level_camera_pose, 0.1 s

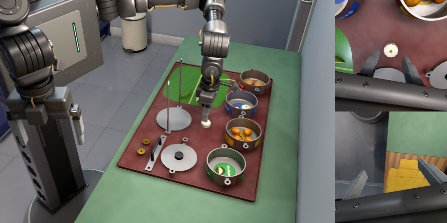R -243 506 510, 0 100 0, 100 0 2, 110. L 152 805 946, 0 100 0, -34 0 -94, 50. Base. Camera 867, 0 64 77, 100 -1 0
R439626378500600500600500502110 L538701487500600500466500406050 B500500500

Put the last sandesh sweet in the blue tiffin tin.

L538705487
